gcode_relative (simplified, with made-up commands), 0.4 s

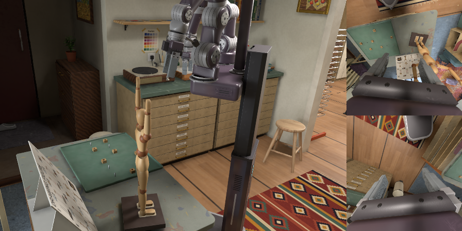R 305 -278 359, 0 0 -100, 0 100 0, 94. L 147 390 518, 12 18 -98, -58 81 8, 80. Base. Camera -294 1412 799, 35 -86 -39, -92 -39 4

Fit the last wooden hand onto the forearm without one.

M2
